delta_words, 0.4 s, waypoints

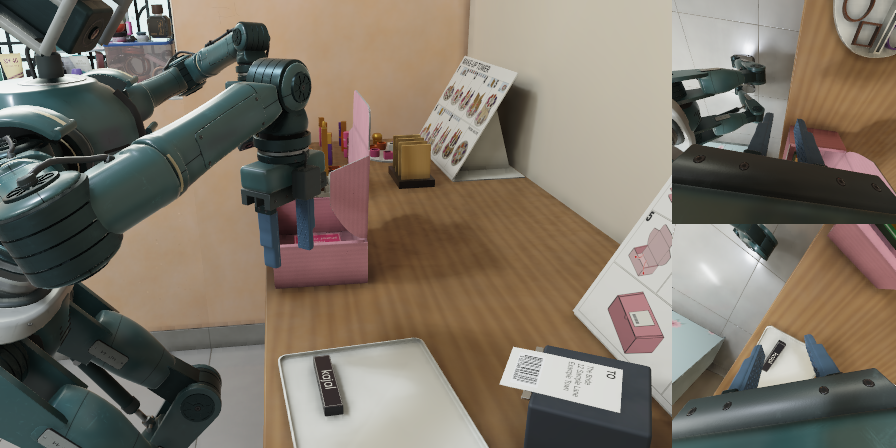R -68 310 712, 1 100 0, 58 0 81, 56. L -179 291 1257, 0 98 -17, 100 0 1, 30. Base. Camera 1259, -1 36 93, 100 3 0

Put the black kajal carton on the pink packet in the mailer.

R right 23 down 20 near 78 cw 42 close 3 L right 0 B500500500
